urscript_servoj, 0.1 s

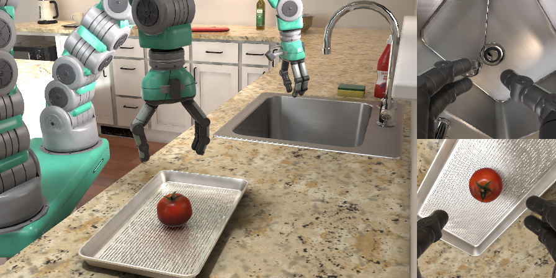R joints 24 1 -8 26 17 25 -54, 448 -329 1062, 1 0 -100, 90 44 1, 82, tips 0 -50 146, 12 49 147, -12 49 147. L joints -13 13 11 12 -20 28 -65, 723 266 1023, 11 6 -99, -44 90 0, 29, tips 0 24 146, 12 -23 147, -12 -23 147. Camera 573 -1098 1360, -7 94 -34, 100 7 -2
servoj([0.4166, 0.0112, -0.1440, 0.4469, 0.2980, 0.4400, -0.9385]) # right
rq_move(89) # right
set_thumb([0.000, -0.050, 0.146]) # right
set_index([0.012, 0.049, 0.147]) # right
set_middle([-0.012, 0.049, 0.147]) # right
servoj([-0.2243, 0.2261, 0.1871, 0.2129, -0.3434, 0.4883, -1.1264]) # left
rq_move(195) # left
set_thumb([0.000, 0.024, 0.146]) # left
set_index([0.012, -0.023, 0.147]) # left
set_middle([-0.012, -0.023, 0.147]) # left

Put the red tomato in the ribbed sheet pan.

servoj([0.4256, 0.0109, -0.1432, 0.4359, 0.2925, 0.4573, -0.9307]) # right
rq_move(88) # right
rq_move(196) # left
